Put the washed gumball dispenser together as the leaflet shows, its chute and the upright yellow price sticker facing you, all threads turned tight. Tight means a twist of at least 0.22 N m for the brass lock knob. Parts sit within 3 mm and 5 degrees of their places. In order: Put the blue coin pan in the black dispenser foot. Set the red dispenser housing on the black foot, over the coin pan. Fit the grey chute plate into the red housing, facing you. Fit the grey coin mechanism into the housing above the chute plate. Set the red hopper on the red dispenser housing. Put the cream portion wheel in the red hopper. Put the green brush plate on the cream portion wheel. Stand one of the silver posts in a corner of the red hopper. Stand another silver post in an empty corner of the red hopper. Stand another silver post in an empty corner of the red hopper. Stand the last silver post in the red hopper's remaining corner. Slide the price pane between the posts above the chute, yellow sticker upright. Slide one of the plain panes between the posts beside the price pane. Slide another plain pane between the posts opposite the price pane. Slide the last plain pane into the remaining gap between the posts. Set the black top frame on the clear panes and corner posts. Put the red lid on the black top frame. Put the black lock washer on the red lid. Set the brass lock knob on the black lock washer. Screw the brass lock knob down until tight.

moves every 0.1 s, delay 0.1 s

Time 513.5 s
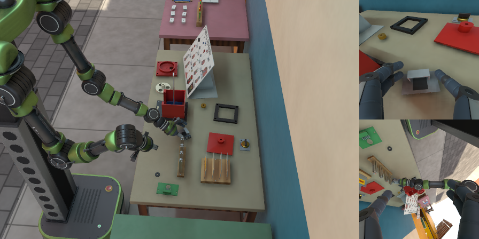C547 R462794490485573566410463521112t500435645i512564646m488564646e382792472 L513876576573557537532518407063t500541645i512460646m488461646e396791582

hold
hold
hold
Lt500496500i500504500m500504500
Lt500488500i500512500m500512500
Lt500488500i500512500m500512500
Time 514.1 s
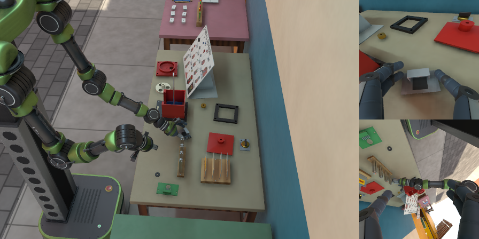C547 R462794490485573566410463521112t500435645i512564646m488564646e382792472 L513877576573557537532518407059t500539645i512462647m488462647e397790582

Lt500488500i500512500m500512500
Lt500497500i500502500m500502500
Lt500487496i500509497m500510497
Lt500475490i500517494m500520493
Lt500469486i500523492m500527491
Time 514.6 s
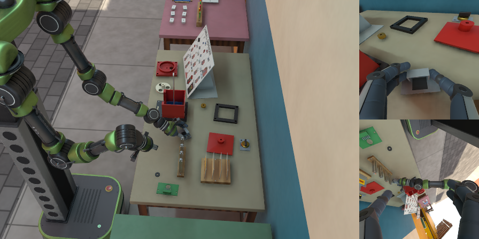C547 R462794490485573566410463521112t500435645i512564646m488564646e382792472 L513876576573557537532518407035t500526645i512477645m488471647e397790582

Lt500473488i500516494m500529490
Lt500475489i500511497m500537487
Li500503500m500541485
Lt500476489i500501501
Li500499502
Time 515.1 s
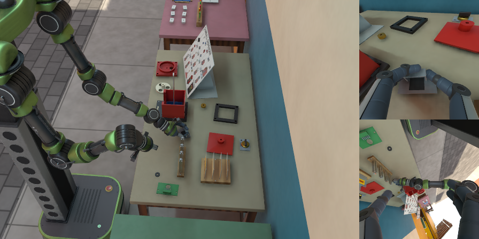C547 R462794490485573566409463521112t500435645i512564646m488564646e382792472 L513876576573557537532518407022t500520642i512495639m488467647e397790582

hold
hold
L499496500t500477490m500540485
L499491501500501499500
L497483502506505497500
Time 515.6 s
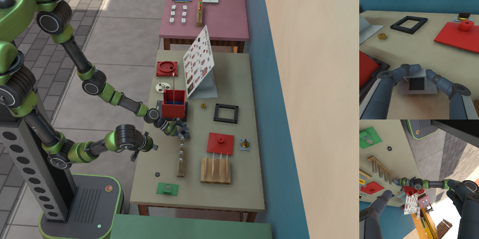C547 R462794490485573566410463521112t500435645i512564646m488564646e382792472 L513876576573557537532518407022t500520642i512495640m488467647e397791582

L495474505514510494500t500478491i500498501
L493465508522514492500
L491459510528517490500
L491457511531519489500t500478492i500497502m500539486
L491459511532520489500t500479492m500538486
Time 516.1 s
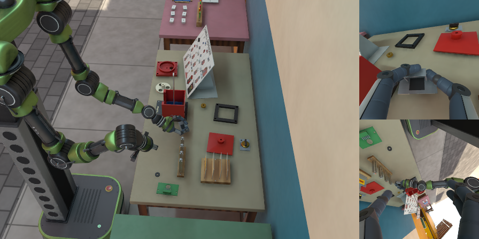C547 R462794490485573566409463521112t500435645i512564646m488564646e382792472 L511865578583542536520537410022t500520643i512495640m488467647e387793584

L490462511533520490500
L489464509533519491500t500480492i500496502m500534489
L488467508534519491500
L487470507534519491500t500482493i500496502m500534488
L486474505534519492500m500536487
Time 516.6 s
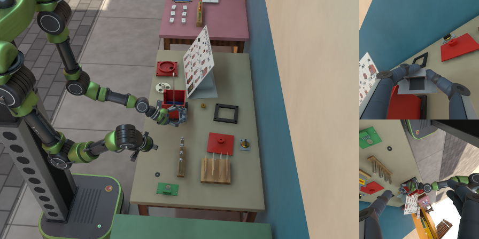C547 R462794490485573566410463521112t500435645i512564646m488564646e382792472 L508850582596516524505572431023t500520643i512493641m488467647e375794586

L486477505534518493500
L486479504534518494500i500498501
L485481504535518495500
L485484504535518496500
L484486505535517497500
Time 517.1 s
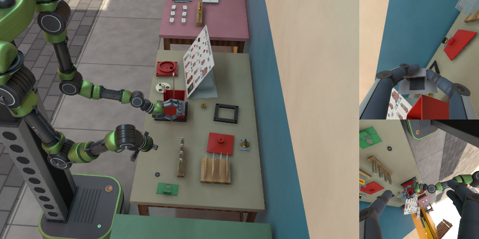C547 R462794490485573566410463521112t500435645i512564646m488564646e382792472 L502841583600501503500596471024t500520643i512492642m488467647e366795586

L484489507535517498500
L485490508536517498500
L485492510536517499500
L485493512536516500500
L485495514536516502500
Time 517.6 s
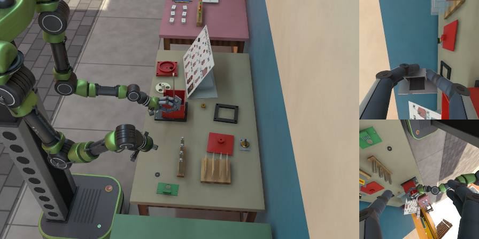C547 R462794490485573566410463521112t500435645i512564646m488564646e382792472 L497837585598503479501598519024t500520643i512492642m488467647e360794585

L485496517536515503500t500483494i500499500
L485497520536515504500
L485498523536515505500
L485499526536514506500
L484500530536514507500
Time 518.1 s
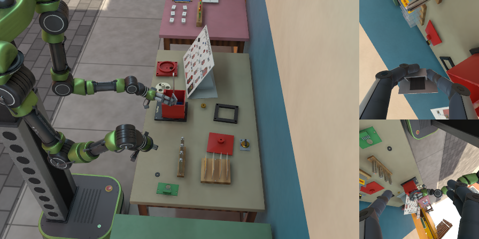C547 R462794490485573566410463521112t500435645i512564646m488564646e383792472 L491836592591522465506578563024t500521644i512492641m488468647e356794584

L483500533536513508500
L481501535536513510500i500503499m500534488
L480501538536512511500
L479501540535511512500
L477503542535510514500
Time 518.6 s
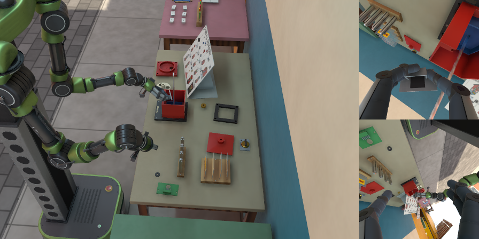C547 R462794490485573566410463521112t500435645i512564646m488564646e383792472 L484837605580550467513540591024t500521644i512493641m488468647e355793582

L477506542535509515500
L479510537532508515500t500483494i500499500
L482514531529507514500
L487517521523506512500
L491517513518504509500
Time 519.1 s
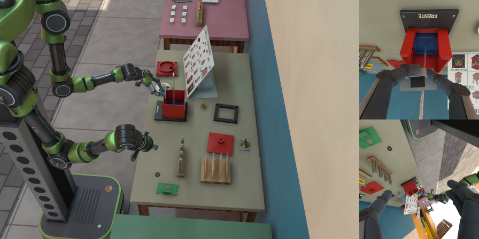C547 R462794490485573566410463521112t500435645i512564646m488564646e383792472 L476841620564575486521501598024t500521644i512493641m488468647e355793581

L495514507513503507500
L497509504509501504500t500484495m500532488
L498506502505501503500
hold
hold
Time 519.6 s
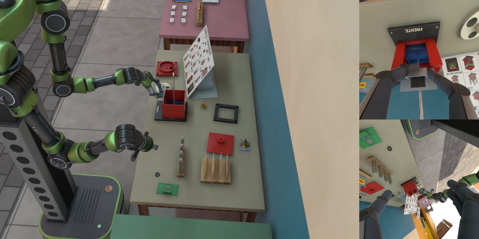C547 R462794490485574566410463521112t500435645i512564646m488564646e383792472 L474847623557582496524488596024t500523645i512493641m488469646e356794582

L499500500501500500500
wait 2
Lm500530489
hold
Li500499501
Lm500530490
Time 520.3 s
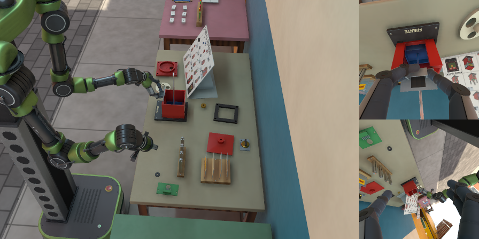C547 R462794490485574566410463521112t500435645i512564646m488564646e383792472 L474847623557582496524487596025t500523645i512492641m488469646e356794582

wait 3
L499500500499500497500
L498501499498501493500
L497502499497501489500
L497502499497501487500
L498501499497501488500
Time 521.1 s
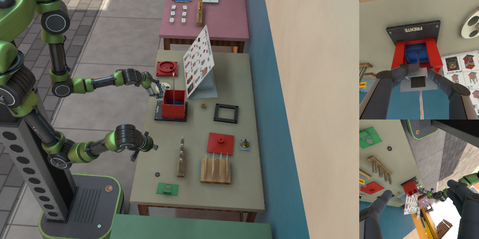C547 R462794490485574566410463521112t500435645i512564646m488564646e383792472 L474847623561579495524488596025t500523645i512492642m488469646e355793581

hold
hold
L499500500
Lt500484495
hold
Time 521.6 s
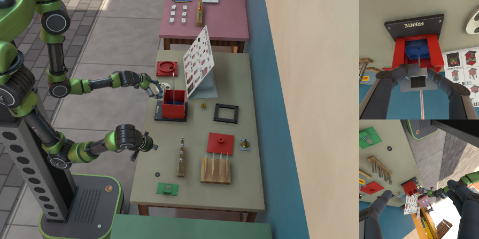C547 R462794490485573566410463521112t500435645i512564646m488564646e383792472 L474848623569572492524488596025t500523645i512492642m488469646e352793580

hold
hold
L499500500
L499501500501500500500
L499502500
L499503500
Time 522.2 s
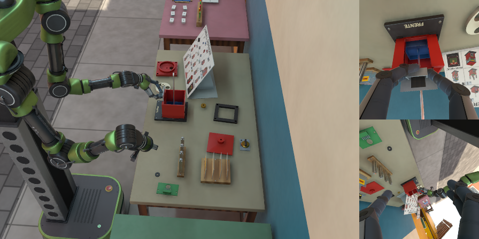C547 R462794490485574566410463521112t500435645i512564646m488564646e383792472 L474848623569572492524487596025t500523645i512492642m488469646e352793580

L499504500
L499505500
L499505500
L499505500
hold
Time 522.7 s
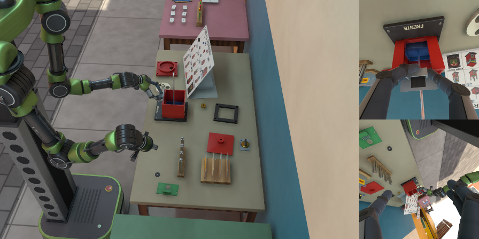C547 R462794490485574566410463521112t500435645i512564646m488564646e383792472 L474850623569572493524487596025t500523645i512492642m488469646e352793580

L499502500
hold
hold
hold
L499502500
L499506500
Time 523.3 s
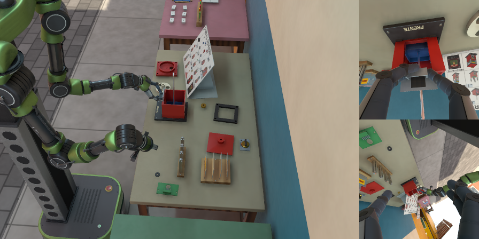C547 R462794490485574566410463521112t500435645i512564646m488564646e383792472 L474851623569572493524487596025t500523645i512492642m488469646e353793580

L499511500
L499517500
L499525500
L499533500
L499538500
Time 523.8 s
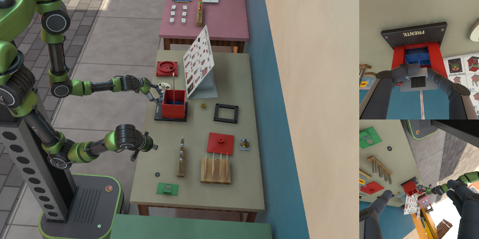C547 R462794490485574566409463521112t500435645i512564646m488564646e383792472 L474857623569572493524487596025t500523645i512492642m488469646e354793580

L499540500
L499534500
L499527499
L499519499
L499513499
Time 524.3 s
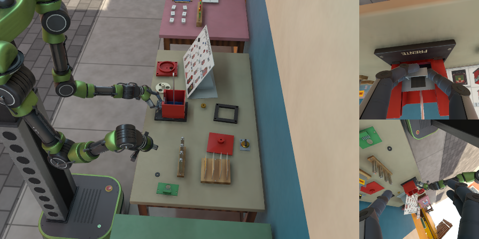C547 R462794490485574566410463521112t500435645i512564646m488564646e383792472 L474871623569572493524487596025t500523645i512492642m488469646e359794582

L499509500
L499506500
hold
hold
hold
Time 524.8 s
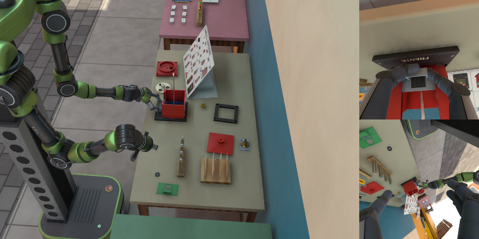C547 R462794490485574566409463521112t500435645i512564646m488564646e383792472 L474874623569572493524487596025t500523645i512492642m488469646e361794583

hold
Rt500505500i500494500m500496500 Lt500488496m500522493
Rt500513500i500487500m500488500 Lt500496499m500508499
Rt500513500i500487500m500488500 Lt500501500i500499500m500499500
Rt500513500i500487500m500488500 Lt500502500i500498500m500498500
Rt500513500i500487500m500488500 Lt500503500i500496500m500497500
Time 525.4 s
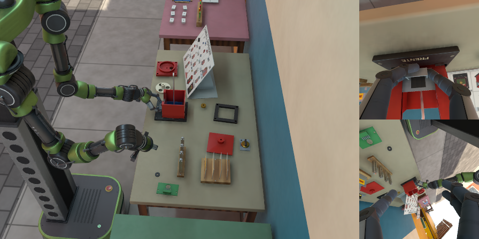C547 R462794490485573566409463521088t500447645i512552646m488553646e383792472 L474874623569572493524487596028t500525645i512491642m488468647e361794583

Rt500506500i500489500m500488500 Lt500504500i500495501m500496500
Rt500506500i500494500m500495500 Lt500513500i500478504m500489500
Rt500504500i500496500m500495500 Li500477504m500491500
Rt500508500i500495500m500495500 Li500480503m500496500
Rt500502500i500499500m500497500 Lt500505500i500484502m500502500
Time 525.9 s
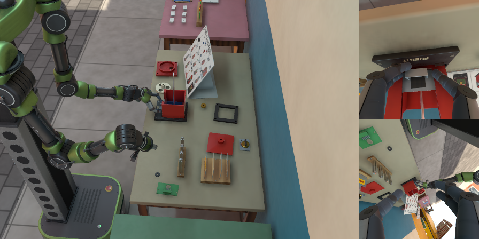C547 R462794490485574566409463521065t500459645i512540646m488541646e383792472 L474874623569572493524487596053t500536645i512474645m488458647e361794583

Rt500507500i500495500m500495500 Lt500504501i500485502m500504500
Rt500498500i500501500m500500501 Li500485502
R500499499500501500500m500501500 L499501500i500485502
R503498496499505500500 L497499500i500485502
R508497492497510500500 L494495500i500485502
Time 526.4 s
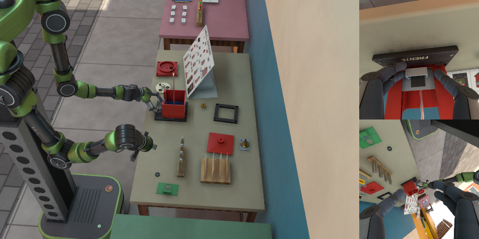C547 R462794490485573566410463521061t500461645i512538646m488539647e383792472 L474874623569572493524487596059t500540646i512466646m488461647e361794583

R515502488495517500500 L490491500500500500500i500486501
R522510486494524501500 L487485501t500499500
R526520485492530501500 L486471502i500501500
R527529485491534501500 L487457503i500508500
R526535487490537501500 L497444502i500509500
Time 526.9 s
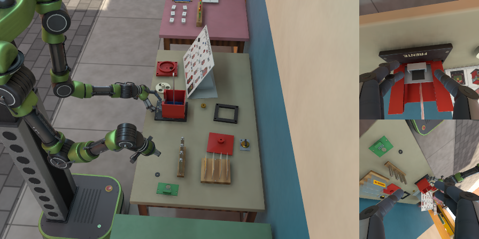C547 R470797485502578563420464548062t500460645i512539646m488539647e382792472 L470868623569572493524487596065t500540646i512453647m488462647e356794581

R525539488490538501500 L509435501
R523541490490539501500 L522431499i500504500
R522542491490539501500 L530431497
R521543492489539501500 L535431495
R520545492489538501500 L538432493
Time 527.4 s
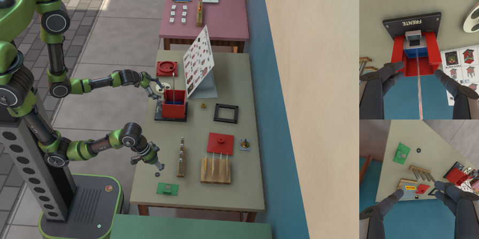C547 R481813481528585544456471585063t500460645i512539646m488539647e378793475 L476843624569572493523487596061t500540646i512462647m488462647e353793580

R520546492489538501500 L539434490500500498500
R520547492489538500500 L540435487500499496500
R518545493490535500500 L540436483499499495500
R517542493491531500500 L541438480499498493500
R514536494493526500500 L540440474497498492500
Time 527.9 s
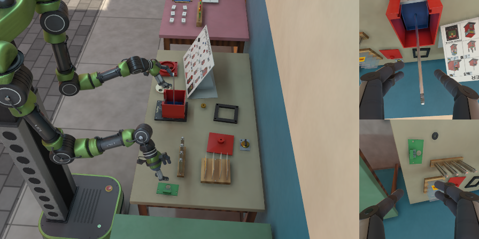C547 R489832477541590513504484599062t500460645i512539646m488539647e381792478 L492818619572570494522486597061t500540646i512462647m488462647e364794585

R512530495494521500500 L538442469496498491500
R508522496496515500500 L534446459494498490500
R505515497497510501500 L529452451493498490500
R503508498 L519464440491498491500
R501504499 L508476433489499491500
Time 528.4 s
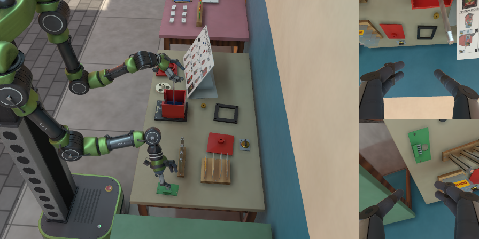C547 R494842475542591497528491596062t500460645i512539646m488539647e389790481 L506796605580560492517490598061t500540646i512462647m488462647e377794587

R500502499500501500500 L494491429488500492500
L483503430487501493500
L476512437488502495500
L474515446489502496500
L475515458491502497500
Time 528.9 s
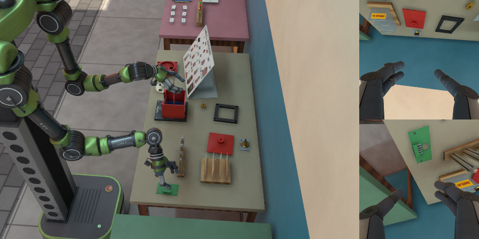C547 R494843475542591496529491595062t500460645i512539646m488539647e390789481 L503794578585550484517504598061t500540646i512462647m488462647e374795586

L478513468493502498500
L483509478495502499500
L488504485496501499500
L493501492497501500500
L496499496
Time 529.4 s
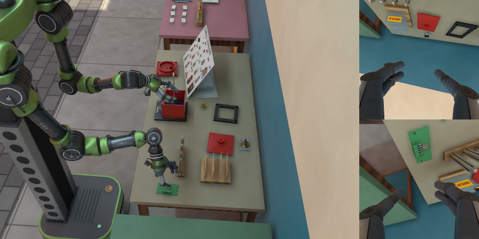C547 R494843475542591496529491595062t500460645i512539646m488539647e390789481 L496799567586546478519512598061t500540646i512462647m488462647e366795587

hold
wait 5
R498499499
hold
hold
R499499500
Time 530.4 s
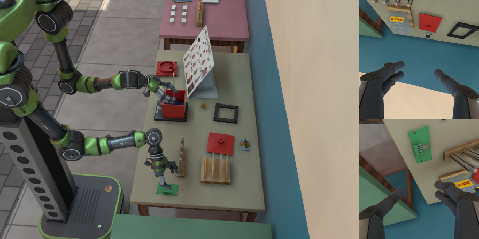C547 R494843474542591496529491595062t500460645i512539646m488539647e390789481 L496798567586546477519513597061t500540646i512462647m488462647e366795587

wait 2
B501501500
B505505500
B511510500
B518517500
B524523500
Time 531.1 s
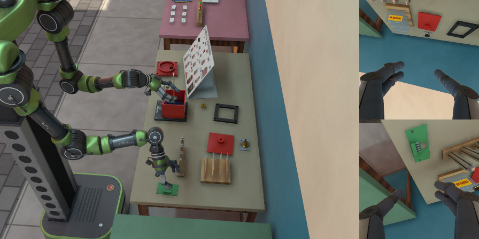C547 R496843476542591496529490595062t500460645i512539646m488539647e392789483 L499798568586546477519512597061t500540646i512462647m488462647e368795589

B529528500
B534532500
L499500501 B539537501
B543541501
B546543500
